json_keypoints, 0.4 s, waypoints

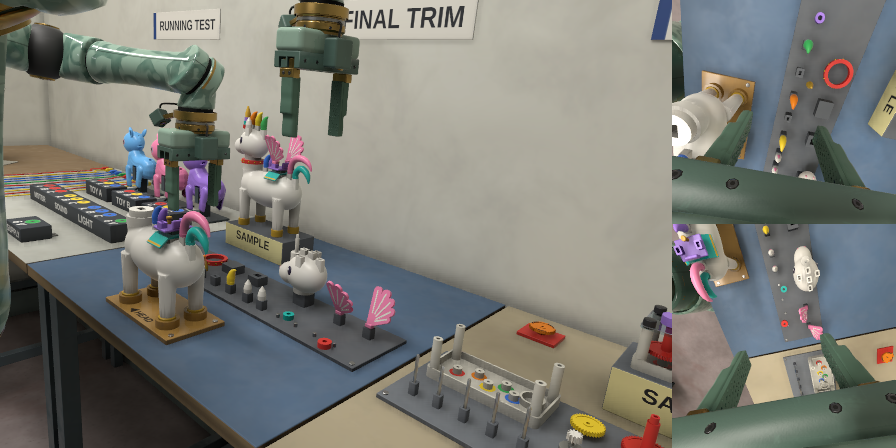R 481 -193 302, 0 0 -100, 100 -7 0, 76. L 480 66 149, -1 0 -100, 100 -7 -1, 66. Base. Camera -50 -652 355, 77 59 -25, 62 -78 8
{"right": {"points": [480.1, -193.3, 422.0, 432.6, -190.0, 301.8, 528.6, -196.4, 302.2]}, "left": {"points": [480.9, 65.8, 269.4, 522.9, 62.8, 149.0, 436.8, 69.2, 149.8]}, "base": [0.0, 0.0, 0.000]}

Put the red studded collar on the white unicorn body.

{"right": {"points": [480.3, -193.3, 421.8, 432.3, -190.0, 301.6, 529.1, -196.5, 302.0]}, "left": {"points": [565.1, 113.7, 165.0, 608.2, 110.0, 45.0, 522.3, 117.8, 44.9]}, "base": [-0.1, 0.0, 0.000]}
